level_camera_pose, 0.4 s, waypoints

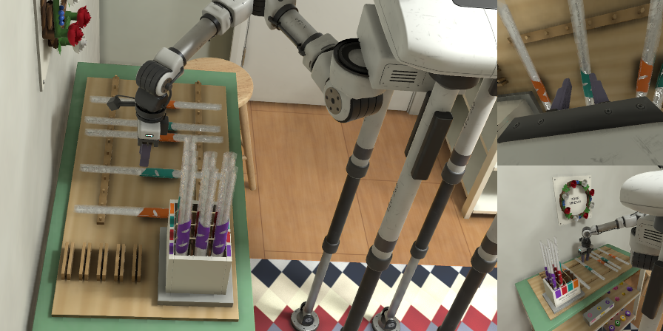R -86 1274 1337, -6 100 -7, -11 7 99, 34. Base. Camera 1366, 9 69 72, 99 -13 0
R479819584494600493489507599034 B500500500

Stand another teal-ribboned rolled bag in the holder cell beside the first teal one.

R478821586500600500496500600034
